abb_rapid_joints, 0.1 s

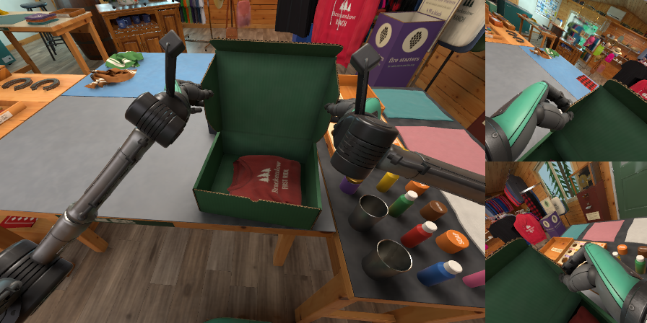R joints 67 50 -69 132 3 -98 155, 543 -149 259, 84 34 -43, 37 -93 1, 0, tips 16 39 124, 21 54 127, 4 52 125, -12 46 121, -28 49 109. L joints 33 31 -29 128 -4 -79 118, 574 141 263, 75 -50 -43, -56 -83 -1, 0, tips 16 -39 124, 21 -54 125, 6 -53 126, -12 -47 119, -27 -48 108. Torso joints 251. Base. Head 6 40. Camera 135 8 503, 68 7 -73, 10 -100 -1
T_ROB_R: MoveAbsJ [67.2,50.2,-68.6,131.5,3.5,-97.6,155.2], vmax, fine, tool0;
T_ROB_R: g_MoveTo 0.0;
T_ROB_R: Set_thumb [16.4,39.0,123.8];
T_ROB_R: Set_index [21.0,53.8,126.6];
T_ROB_R: Set_middle [4.2,52.0,124.6];
T_ROB_R: Set_ring [-12.5,46.5,120.6];
T_ROB_R: Set_little [-28.0,49.4,109.4];
T_ROB_L: MoveAbsJ [33.1,31.4,-28.6,127.6,-4.3,-79.4,118.2], vmax, fine, tool0;
T_ROB_L: g_MoveTo 0.0;
T_ROB_L: Set_thumb [16.5,-39.5,123.8];
T_ROB_L: Set_index [21.3,-53.7,125.0];
T_ROB_L: Set_middle [6.2,-53.1,125.9];
T_ROB_L: Set_ring [-11.8,-47.2,119.5];
T_ROB_L: Set_little [-26.6,-47.9,108.5];
Set_torso [251.0];
Set_base [0.0,0.0,0.0];
Set_head [5.6,40.2];

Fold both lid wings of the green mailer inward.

T_ROB_R: MoveAbsJ [66.8,52.3,-67.9,132.4,5.3,-93.2,154.4], vmax, fine, tool0;
T_ROB_R: Set_thumb [15.4,55.0,117.8];
T_ROB_R: Set_index [20.0,40.8,122.6];
T_ROB_R: Set_middle [4.2,48.0,122.6];
T_ROB_R: Set_ring [-11.5,44.5,119.6];
T_ROB_R: Set_little [-27.9,49.3,109.4];
T_ROB_L: MoveAbsJ [32.2,32.8,-27.5,127.6,-0.7,-75.7,117.0], vmax, fine, tool0;
T_ROB_L: g_MoveTo 0.2;
T_ROB_L: Set_thumb [16.5,-55.5,117.8];
T_ROB_L: Set_index [20.3,-43.7,120.9];
T_ROB_L: Set_middle [5.2,-45.0,121.9];
T_ROB_L: Set_ring [-11.8,-46.2,119.5];
T_ROB_L: Set_little [-26.5,-47.9,108.5];
